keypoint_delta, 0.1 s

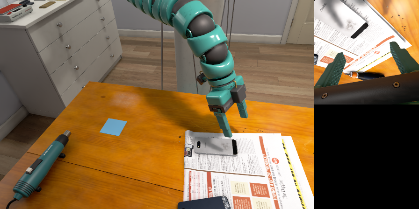R 173 474 438, 30 91 -27, 68 0 74, 80. Camera 1316, -7 66 75, 100 10 0

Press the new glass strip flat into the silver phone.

done
